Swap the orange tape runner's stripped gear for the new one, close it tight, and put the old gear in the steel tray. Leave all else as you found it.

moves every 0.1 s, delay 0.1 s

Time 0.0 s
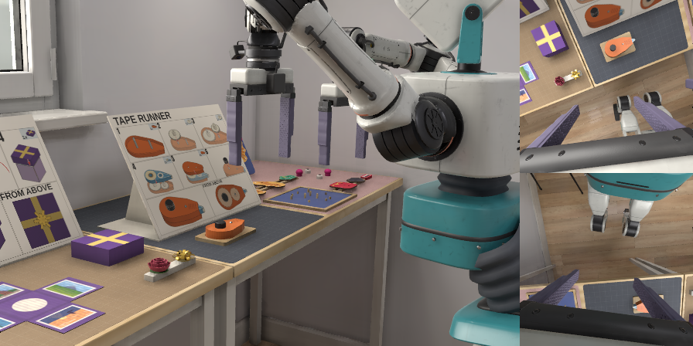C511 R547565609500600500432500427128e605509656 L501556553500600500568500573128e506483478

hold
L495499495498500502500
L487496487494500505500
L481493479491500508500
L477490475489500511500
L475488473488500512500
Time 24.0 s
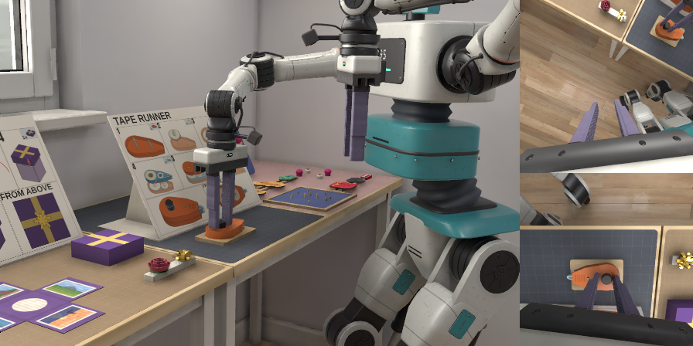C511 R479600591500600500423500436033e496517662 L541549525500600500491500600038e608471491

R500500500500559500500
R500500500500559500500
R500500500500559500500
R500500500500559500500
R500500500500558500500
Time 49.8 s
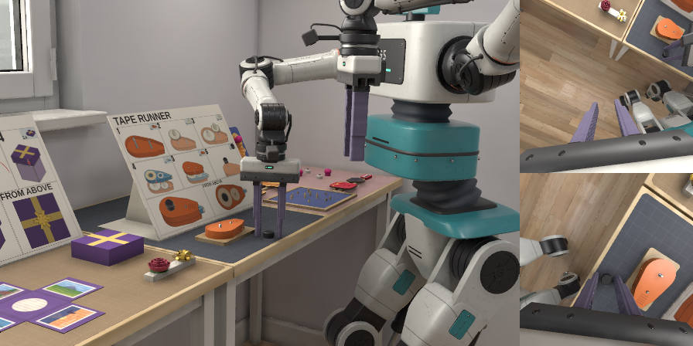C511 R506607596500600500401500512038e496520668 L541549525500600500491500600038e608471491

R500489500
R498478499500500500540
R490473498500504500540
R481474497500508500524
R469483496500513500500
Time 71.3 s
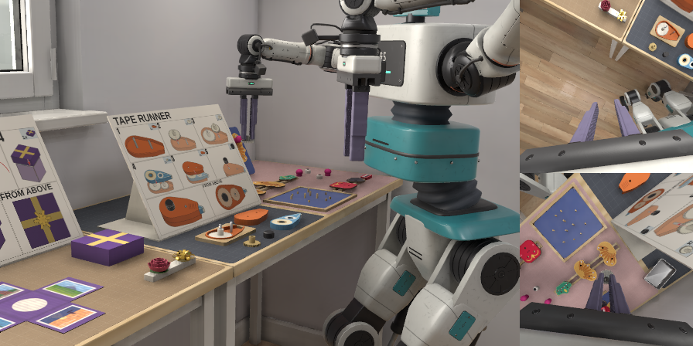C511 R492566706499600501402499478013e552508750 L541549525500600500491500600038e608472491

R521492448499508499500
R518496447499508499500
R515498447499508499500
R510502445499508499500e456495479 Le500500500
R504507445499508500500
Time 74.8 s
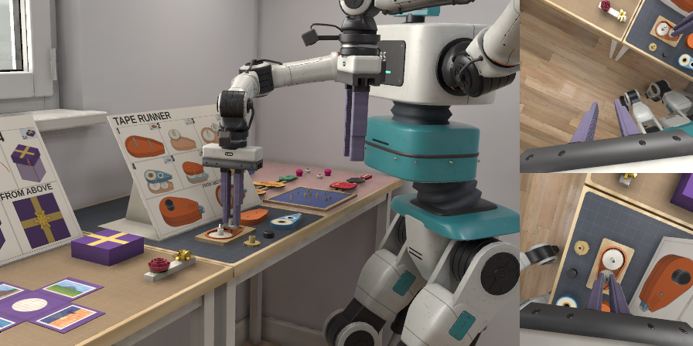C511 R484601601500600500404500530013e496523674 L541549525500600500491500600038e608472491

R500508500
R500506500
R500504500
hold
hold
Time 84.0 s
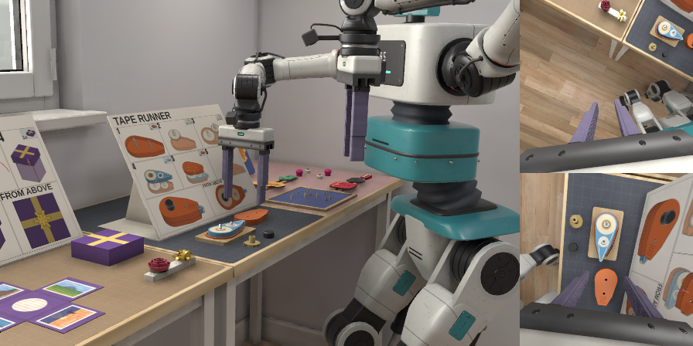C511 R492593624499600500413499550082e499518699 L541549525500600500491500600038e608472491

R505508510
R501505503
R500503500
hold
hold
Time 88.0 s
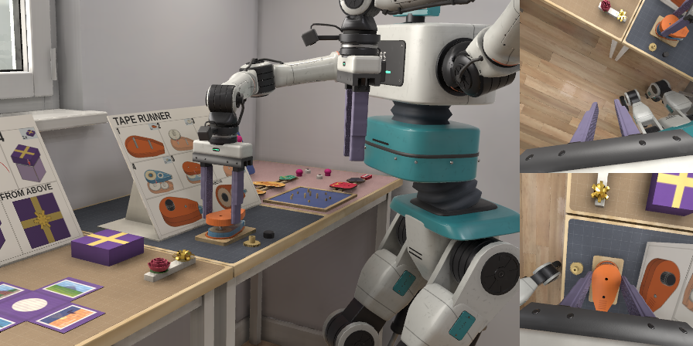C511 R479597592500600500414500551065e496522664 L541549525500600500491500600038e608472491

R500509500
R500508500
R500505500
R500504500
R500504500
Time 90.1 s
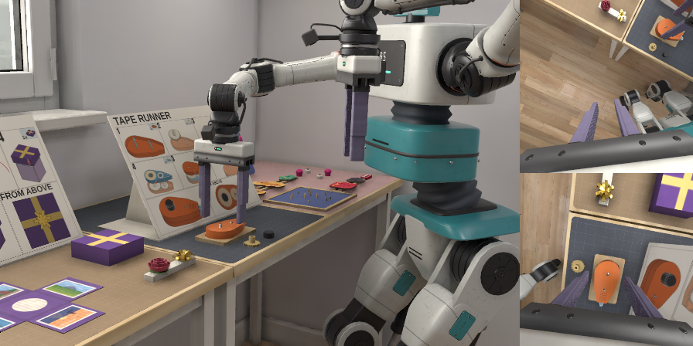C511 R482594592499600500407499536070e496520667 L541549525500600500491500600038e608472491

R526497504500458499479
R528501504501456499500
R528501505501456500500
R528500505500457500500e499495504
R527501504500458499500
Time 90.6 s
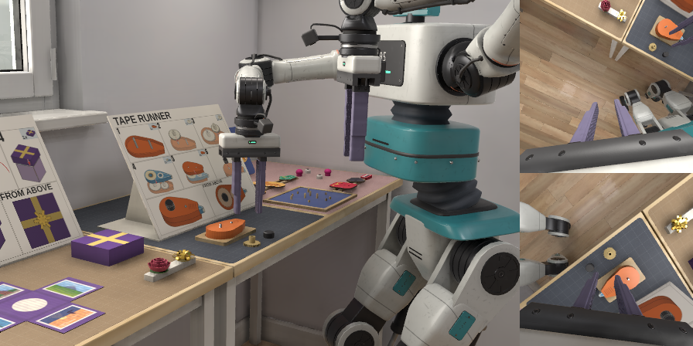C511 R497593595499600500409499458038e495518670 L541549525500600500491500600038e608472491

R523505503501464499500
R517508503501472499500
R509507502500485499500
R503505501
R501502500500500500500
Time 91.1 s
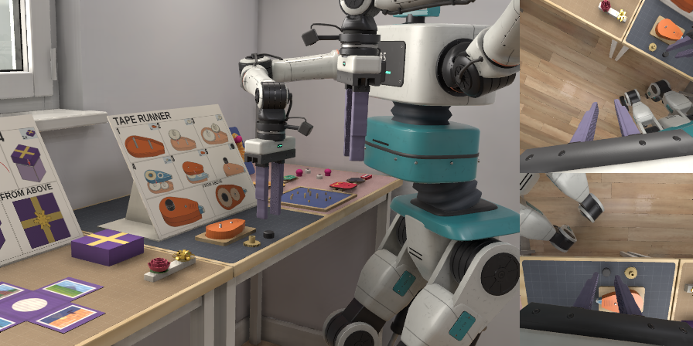C511 R506595596500600500441500420038e495519670 L541549525500600500491500600038e608472491

hold
hold
hold
R500513500
R500524499
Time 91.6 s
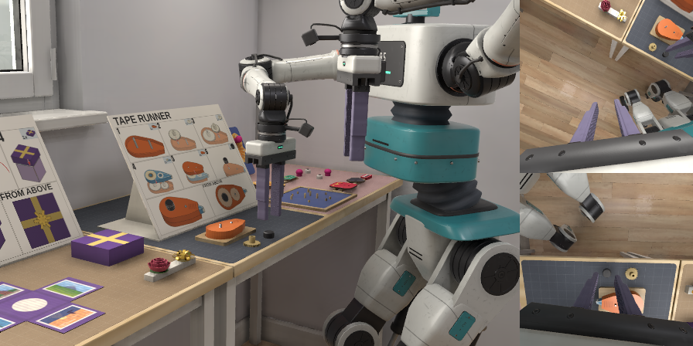C511 R506598596500600500440500420038e496520670 L541549525500600500491500600038e608472491

R501525500
R500519500
R500511500
R500505500
hold
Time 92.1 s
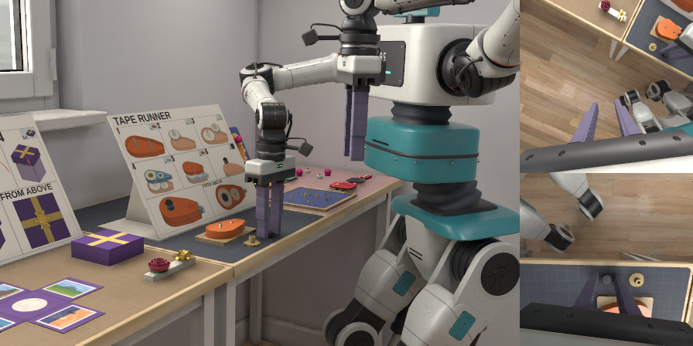C511 R506607596500600500440500420038e496525669 L541549525500600500491500600038e608472491

hold
R500500500500500500474
hold
hold
hold
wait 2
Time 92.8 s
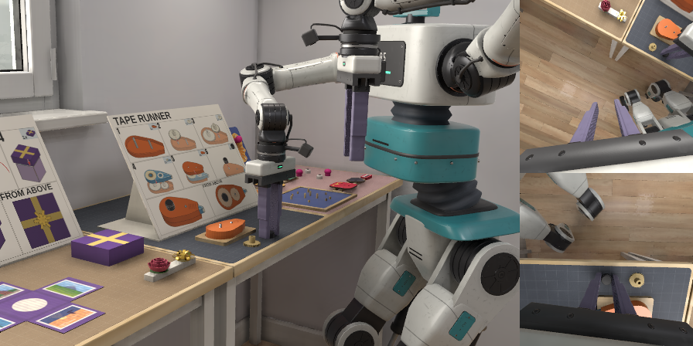C511 R506607596500600500440500420023e496525669 L541549525500600500491500600038e608472491

hold
hold
R500488500
R498476500500498500500
R492471499500490500500
R485473497500481500500
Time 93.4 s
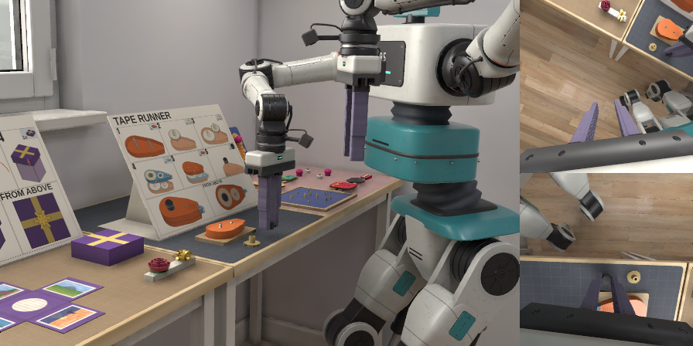C511 R505598596500600500446500416023e496520670 L541549525500600500491500600038e608472491

R477482496501472500500
R472492495501465500500
R470498494500462500500
R469500495500461500500
R469500495500461501500
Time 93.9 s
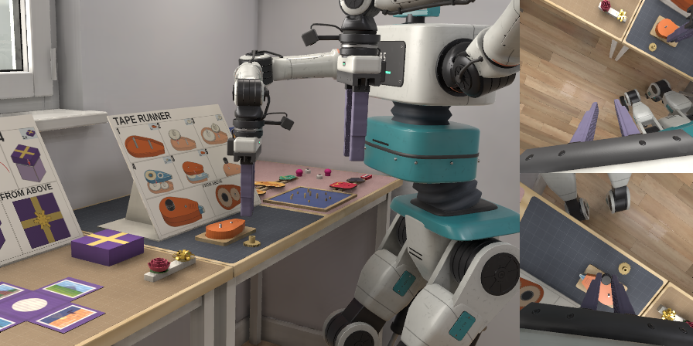C511 R490594593500600501506500400023e495516667 L541549525500600500491500600038e608472491

R471501495500462501500
R476504496500469501500
R482508497500477500500
R491508498500488500500
R497505500499496501500
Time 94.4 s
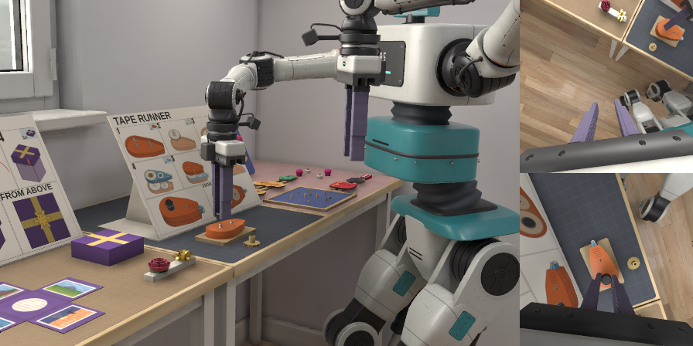C511 R479596591501600501553500415023e496517663 L541549525500600500491500600038e608472491

hold
R500500500500500500500
hold
hold
R500501500
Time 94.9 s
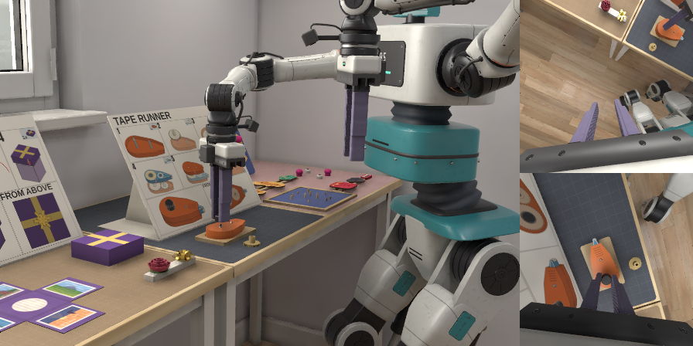C511 R479596591500600500554500416023e496518663 L541549525500600500491500600038e608472491

R501503500
R501504500
R500503500
R500503500
R500503500
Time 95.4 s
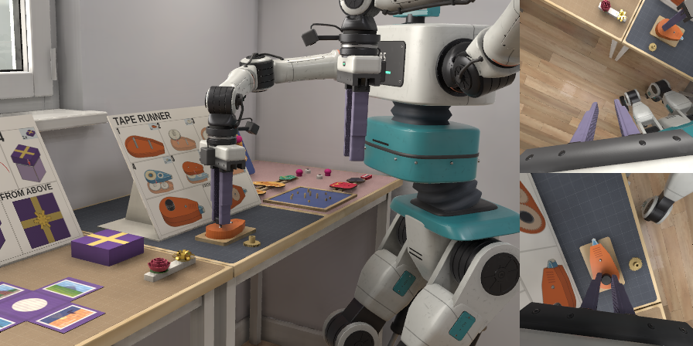C511 R479598591500600500553500416023e496518663 L541549525500600500491500600038e608472491

R500503500
R500503500
hold
hold
hold
R500500500500523500500
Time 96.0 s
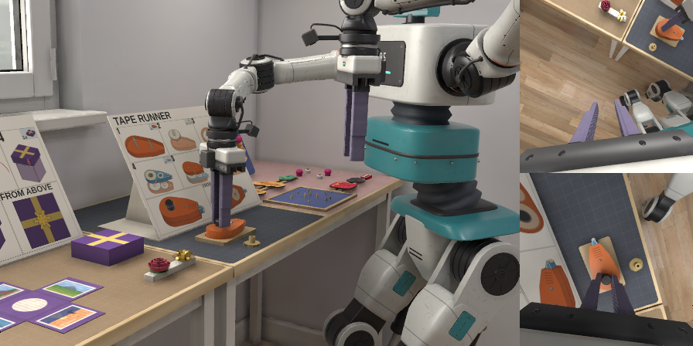C511 R479599591500600500553500415023e496519663 L541549525500600500491500600038e608472491

R500500500500546500500
R500500500500555500500
R500500500500555500500
R500500499500555500500
R500500499500556500500
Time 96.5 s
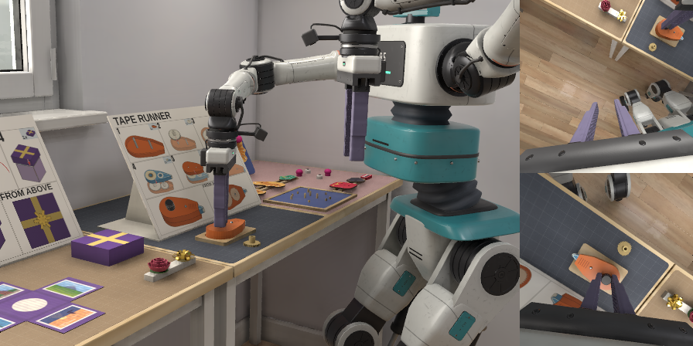C511 R479599591500600500471500404023e496520663 L541549525500600500491500600038e608472491

R500500499499556500500
R500500499499555500500
R500500500500555500500
R500500500500555500500
R500500500500555500500
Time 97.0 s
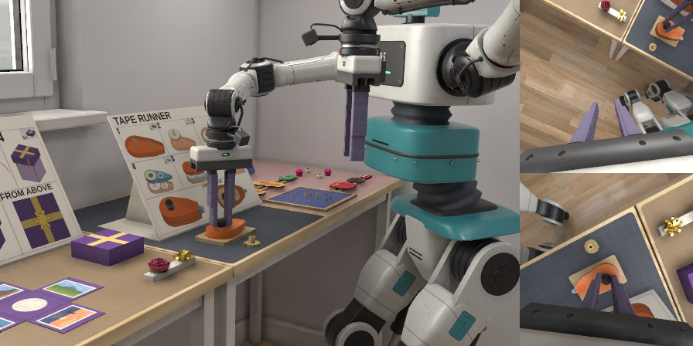C511 R479599591500600500403500477023e496522663 L541549525500600500491500600038e608472491

R500500500500556500500
R500500500500556500500
R499500500500555500500
R499500500500555500500
R500500501500555500500
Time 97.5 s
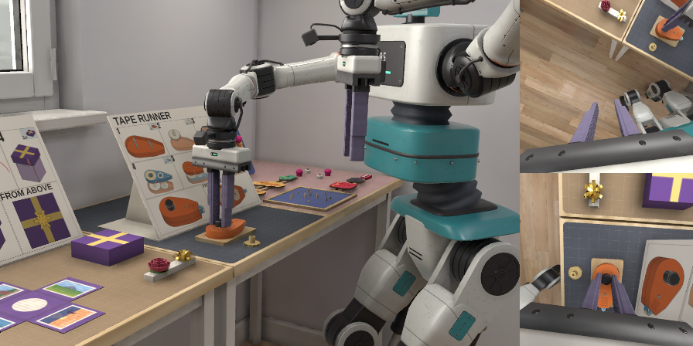C511 R478599591500600500431500572023e497523663 L541549525500600500491500600038e608472491

R500500501500556500500
R500500501500556500500
R500500501500555500500e500500501
R501500500500555500500
R501500500500556500500
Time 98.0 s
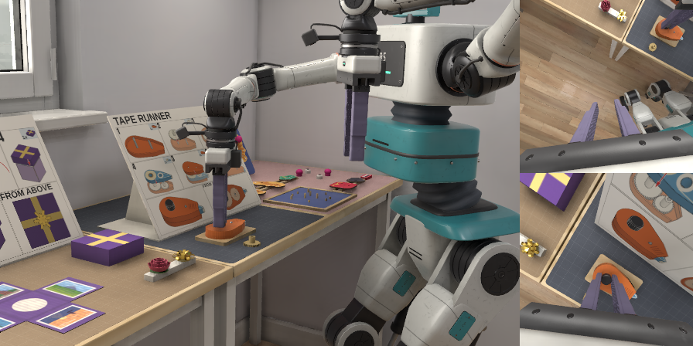C511 R478599591500600500528500596023e497524664 L541549525500600500491500600038e608472491

R501500501500556500500
R500500501500555500500
R500501500500552500510
R500501500500533500509
R501500500
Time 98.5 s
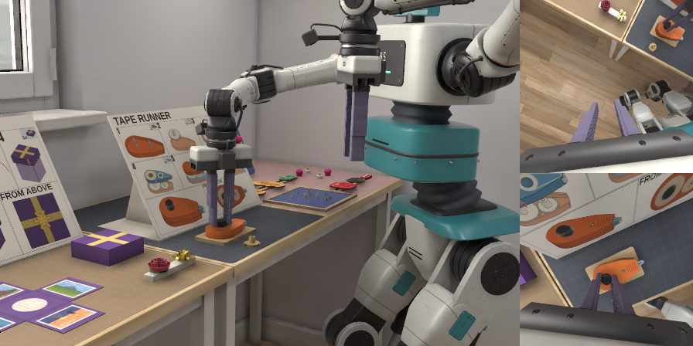C511 R478599591500600500595500530023e497526664 L541549525500600500491500600038e608472491

hold
R500500500500496500500
R499500500500477500500
R500500499500456500500
R500500500500447500500
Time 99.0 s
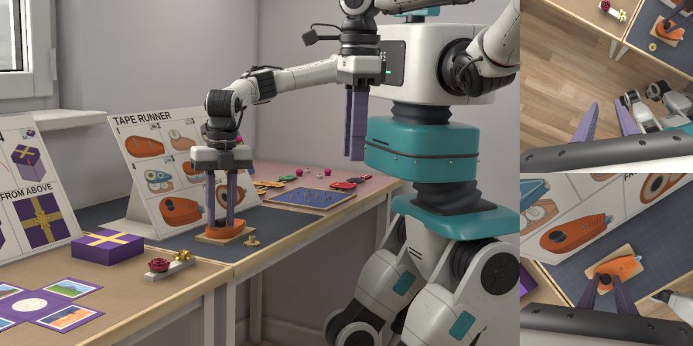C511 R479600591500600500588500548032e497526664 L541549525500600500491500600038e608472491

R500500500500445500500
R500500500500444500500
R500500499500444500500
R500500500500445500500
R500500500500445500500
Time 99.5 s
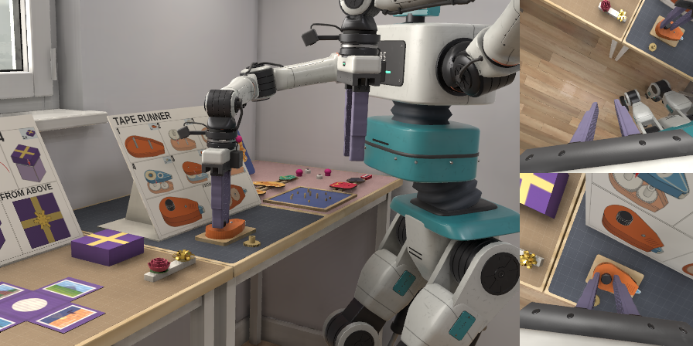C511 R479600591500600500503500600032e497524664 L541549525500600500491500600038e608472491

R500500500500445500500
R500500500500445500500
R500500500500445500500
R500500500500444500500
R500499500500444500500
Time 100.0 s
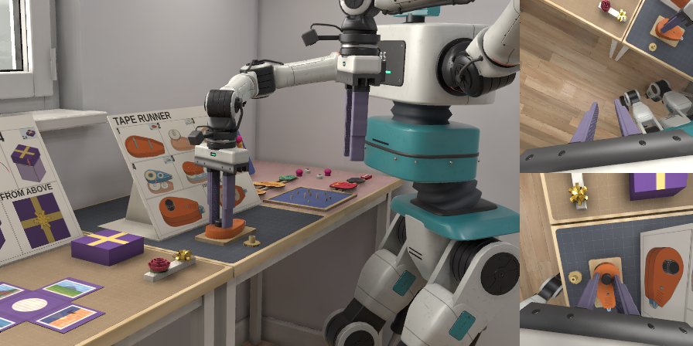C511 R479600591500600500415500553032e497522663 L541549525500600500491500600038e608472491

R500499500500445500500
R500500500500445500500
R500501500500445500500
R500500500500445500500
R500500500500445500500
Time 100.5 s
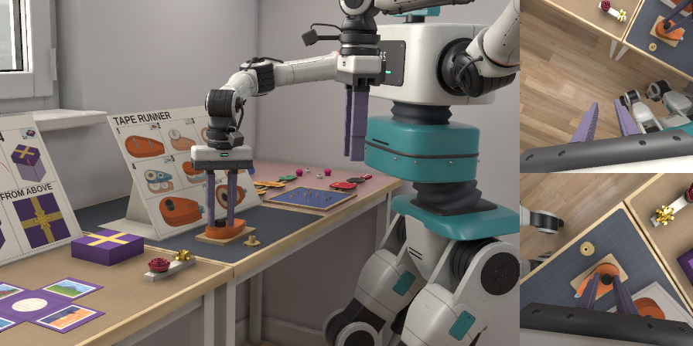C511 R479600591499600500411500453032e496521664 L541549525500600500491500600038e608472491

R500500500500445500500
R500500500501445500500
R500500500501444500500
R500500500500444500500
R500500500500445499500
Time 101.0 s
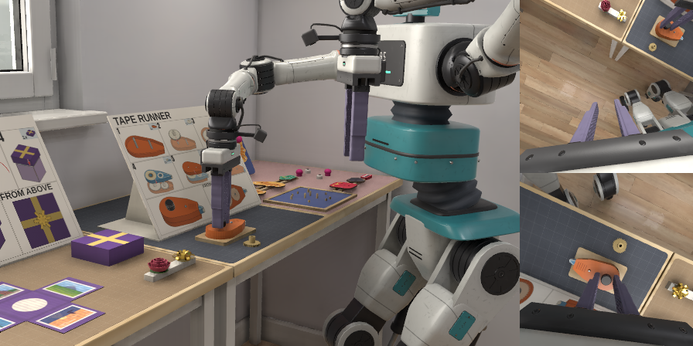C511 R479600591499600500496500400032e496519663 L541549525500600500491500600038e608472491

R500500500501445500500
R500500500500445500500
R500500500500448500480
R499500500500468500500
R500500499500489500500
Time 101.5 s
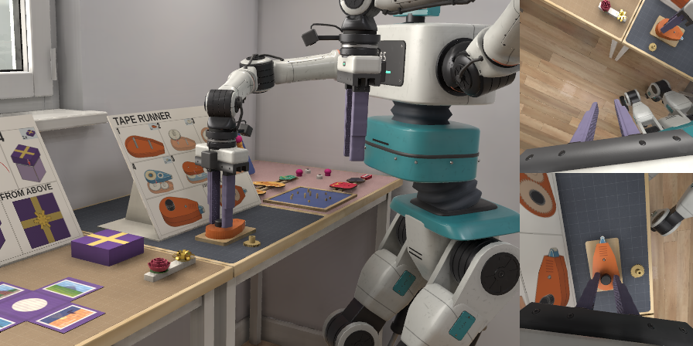C511 R479600591500600500580500441032e496519663 L541549525500600500491500600038e608472491

hold
hold
R500500500500500500500
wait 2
R500500500500523500500
R500500500500546500500
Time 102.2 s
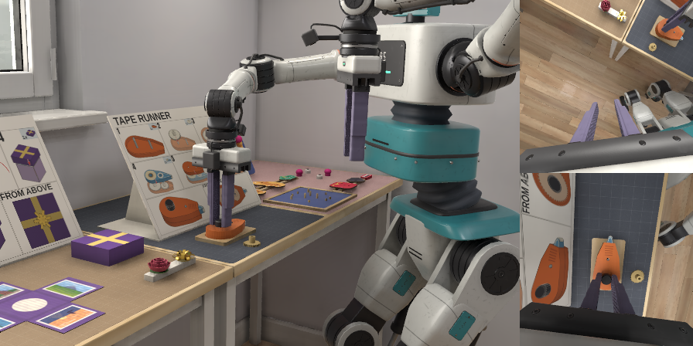C511 R479600591500600500580500440023e496519663 L541549525500600500491500600038e608472491

R500500500500555500500
R500500500500555500500
R500500500500555500500
R500500500500556500500
R500500500500556500500
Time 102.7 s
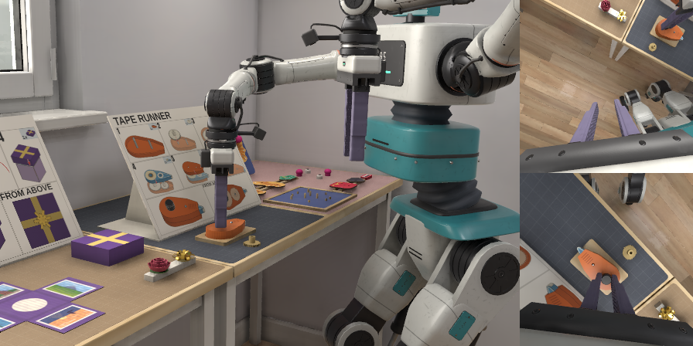C511 R479600591500600500491500400023e496520663 L541549525500600500491500600038e608472491

R500500500500555500500
R500500500500555500500
R500500500500555500500
R500500500500555500500
R501500500500556500500
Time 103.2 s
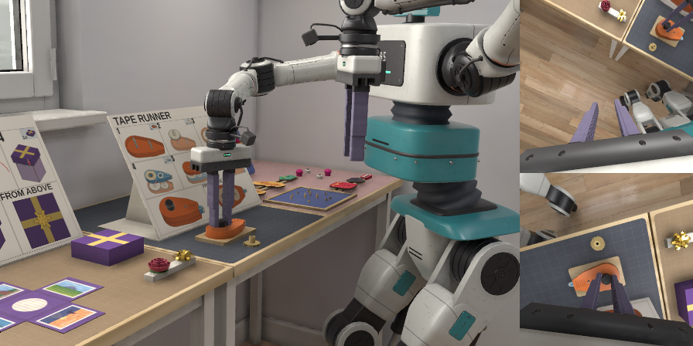C511 R479600591500600500410500457023e496521663 L541549525500600500491500600038e608472491

R501500500500556500500
R500500500500555500500
R500500500500555500500
R500500500500555500500
R500500500500556500500
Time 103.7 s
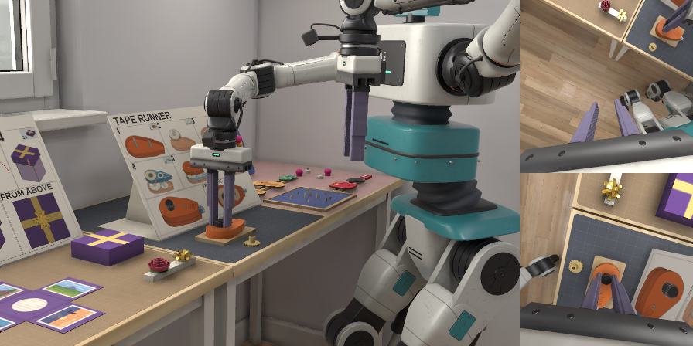C511 R479600591500600500418500557023e497523663 L541549525500600500491500600038e608472491

R500500500500556500500e500499501
R500500500500555500500
R500500500500555500500
R500500500500555500500
R501500500500556500500
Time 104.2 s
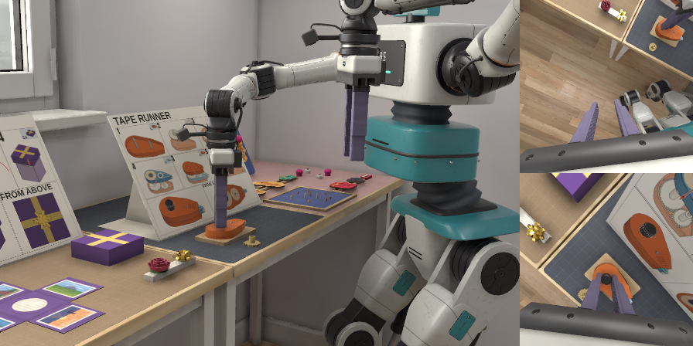C511 R479600591500600500508500600023e497524663 L541549525500600500491500600038e608472491

R501500500500556500500
R500500500500555500500
R500500500500555500500
R500500500500552500510
R500500500500532500509
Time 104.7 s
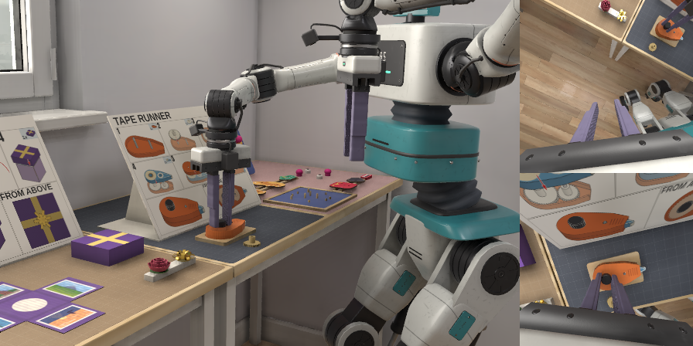C511 R479600591500600500590500544023e497526664 L541549525500600500491500600038e608472491

R500500500500511500500
hold
R500500500500500500500
hold
R500500500500496500500
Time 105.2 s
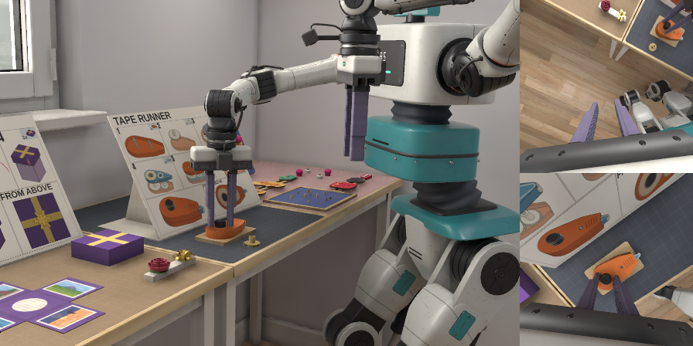C511 R479600591500600500597500526032e497526664 L541549525500600500491500600038e608472491

R500500500500477500500
R500500500500456500500
R500500500500446500500
R500500500500445500500
R500500500500445500500
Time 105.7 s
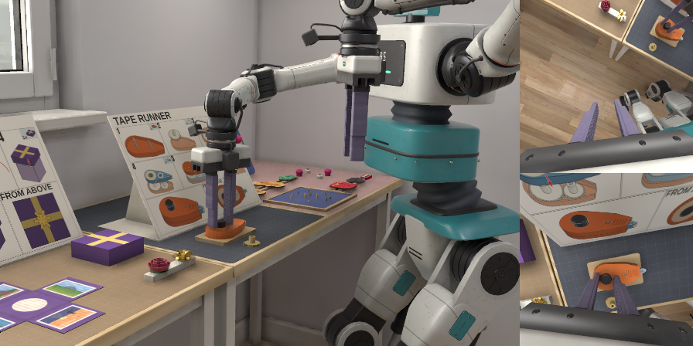C511 R479600591500600500561500579032e497525663 L541549525500600500491500600038e608472491

R500500500500445500500
R500500500500445500500
R500500500500444500500
R500500500500444500500
R500500500500445500500
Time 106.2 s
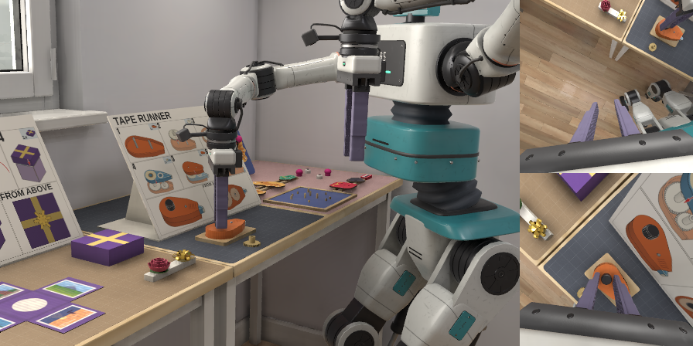C511 R479600591500600500462500592032e497523663 L541549525500600500491500600038e608472491

R500500500500445500500
R500500500500445500500
R500500500500445500500
R500500500500445500500
R500500500500445500500
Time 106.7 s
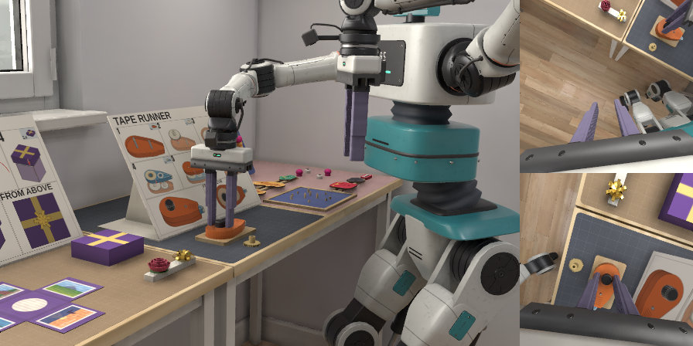C511 R479600591499600500401499514032e496521663 L541549525500600500491500600038e608472491

R500500500500444499500
R500500500500444499500
R500500500500445500500
R500500500500445500500
R500499500500445500500
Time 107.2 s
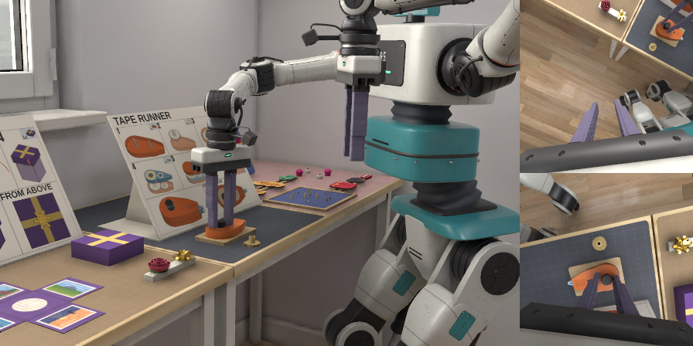C511 R479600591500600500438500422032e496520663 L541549525500600500491500600038e608472491

R500500500500445500500
R500500500500445500500
R500500500500444500500
R500500500500444500500
R500500500500445500500
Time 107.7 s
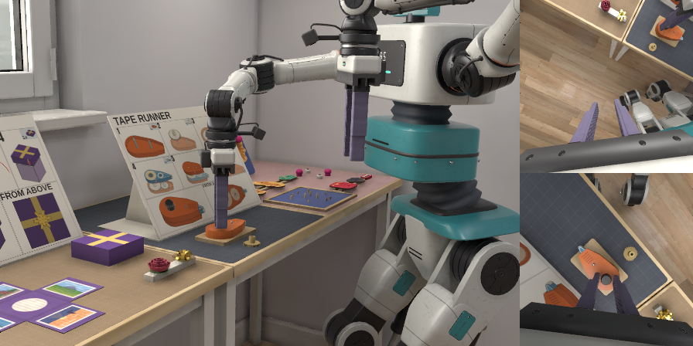C511 R479600591500600500537500407032e496519663 L541549525500600500491500600038e608472491

R500500500500449501500
R500500500500468501500
R500500500501488500500
hold
R500500500500501500480
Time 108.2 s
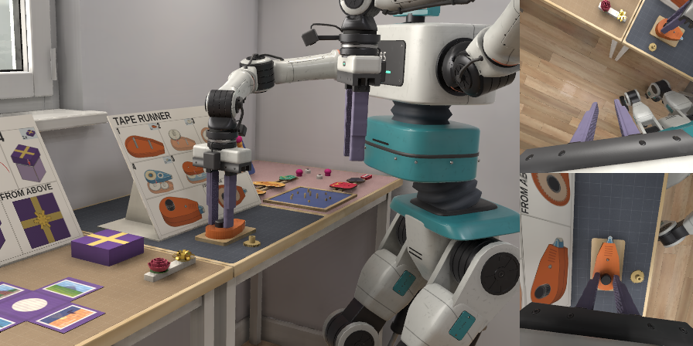C511 R479600591500600500583500444032e496519663 L541549525500600500491500600038e608472491

hold
hold
hold
hold
hold
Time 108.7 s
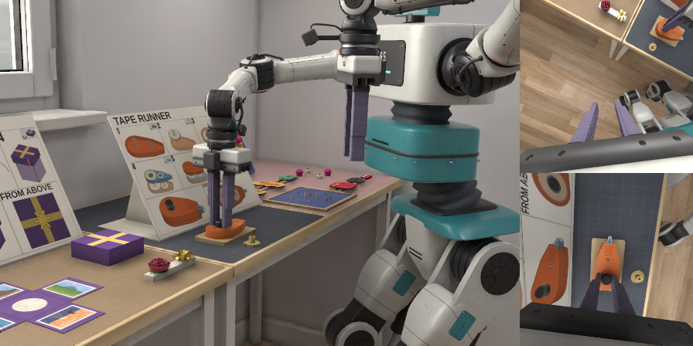C511 R479600591500600500583500444023e496519663 L541549525500600500491500600038e608472491

hold
hold
R500500500500523500500
R500500500500546500500
R500500500500554500500
R500500500500555500500
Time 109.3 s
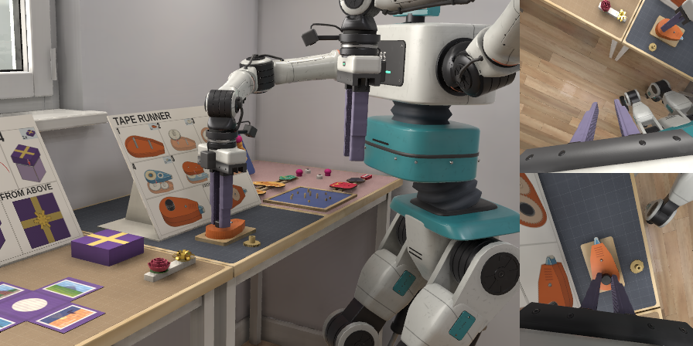C511 R479600591500600500542500409023e496519663 L541549525500600500491500600038e608472491

R500500500500556500500
R500500499500555500500
R500500499500555500500
R500500500500555500500
R500500500500556500500
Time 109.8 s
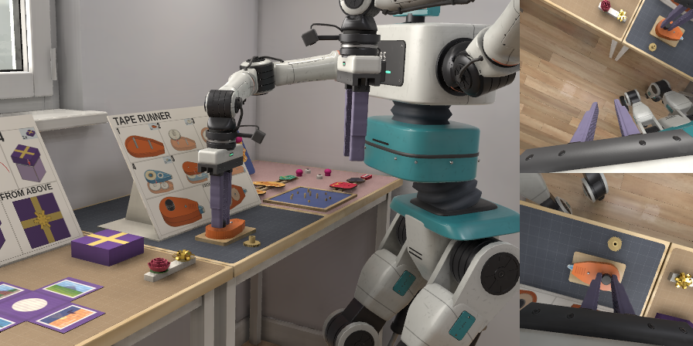C511 R479600591500600500443500418023e496520663 L541549525500600500491500600038e608472491

R500500500500556500500
R500500499500555500500
R500500500500555500500
R500500500500555500500
R500500500500555500500
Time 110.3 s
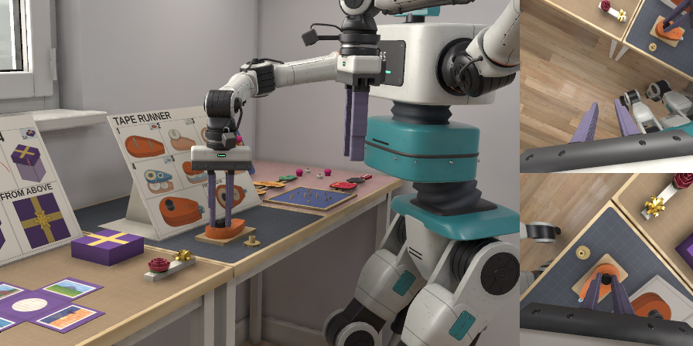C511 R479600591500600500400500508023e497522663 L541549525500600500491500600038e608472491

R500500500500556500500
R500500500500556500500e500499501
R500500500500555500500
R500500500500555500500
R500500500500556500500
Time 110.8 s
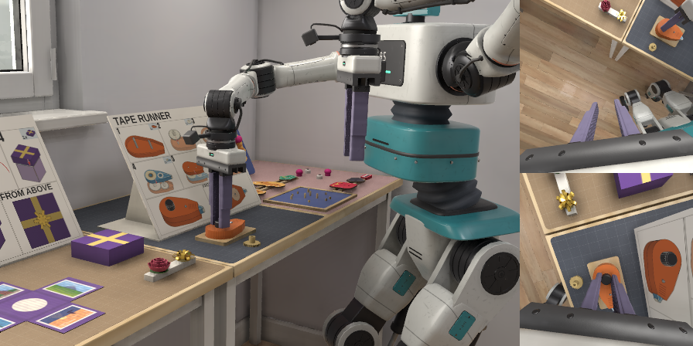C511 R478600591500600500457500590023e497523663 L541549525500600500491500600038e608471491

R500500500500556500500
R500500500500555500500
R500500500500555500500
R500500501500555500500
R500500501500555500500
